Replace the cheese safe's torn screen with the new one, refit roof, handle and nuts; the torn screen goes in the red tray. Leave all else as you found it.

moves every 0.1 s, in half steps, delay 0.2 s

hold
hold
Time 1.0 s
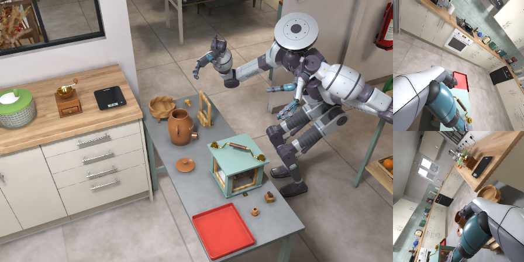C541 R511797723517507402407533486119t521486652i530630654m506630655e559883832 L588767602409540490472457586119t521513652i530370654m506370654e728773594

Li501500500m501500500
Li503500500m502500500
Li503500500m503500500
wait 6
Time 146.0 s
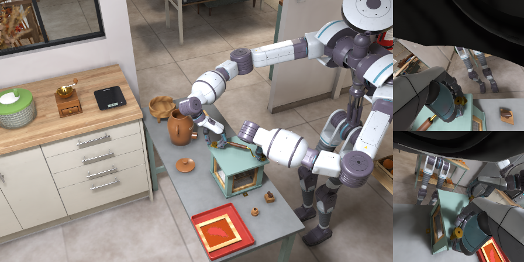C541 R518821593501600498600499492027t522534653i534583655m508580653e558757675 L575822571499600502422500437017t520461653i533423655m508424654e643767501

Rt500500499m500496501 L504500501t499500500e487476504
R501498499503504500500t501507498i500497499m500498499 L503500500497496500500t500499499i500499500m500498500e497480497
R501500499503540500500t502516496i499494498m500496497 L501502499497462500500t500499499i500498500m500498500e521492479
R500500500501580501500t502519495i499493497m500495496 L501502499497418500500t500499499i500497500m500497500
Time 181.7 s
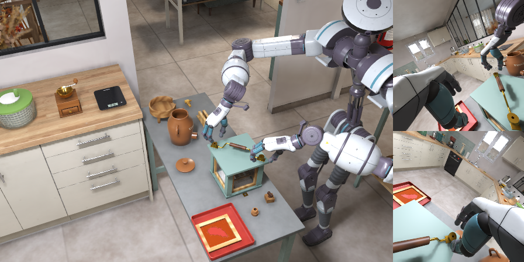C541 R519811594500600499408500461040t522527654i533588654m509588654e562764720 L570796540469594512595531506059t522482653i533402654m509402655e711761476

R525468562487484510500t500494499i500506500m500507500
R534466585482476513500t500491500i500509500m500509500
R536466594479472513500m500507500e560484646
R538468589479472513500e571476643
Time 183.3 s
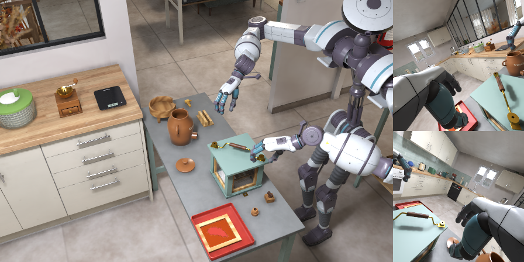C541 R533795628486594468428468439059t522518653i533598654m509598654e589755773 L570796540469594512595531506060t522482653i533402654m509402655e711762476

hold
hold
hold
hold
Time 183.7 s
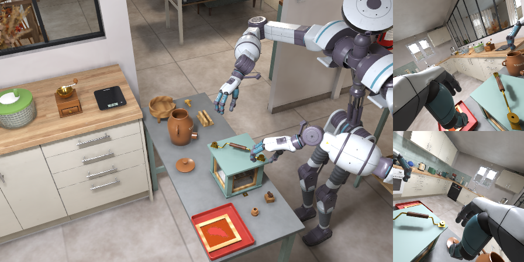C541 R533795628486594468428469439059t522518653i533598654m509598654e589755773 L570796540469594512595531506060t522482653i533402654m509402655e711762476

hold
hold
hold
hold
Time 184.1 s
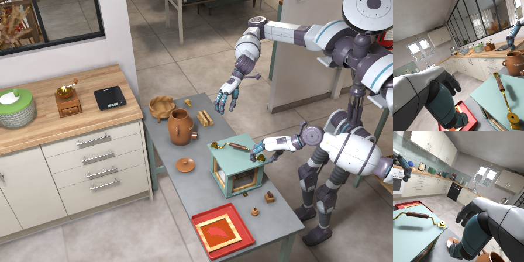C541 R533795628486594468428468439059t522518653i533598654m509598654e589755773 L570796540469594512595531506060t522482653i533402654m509402655e711762476

done
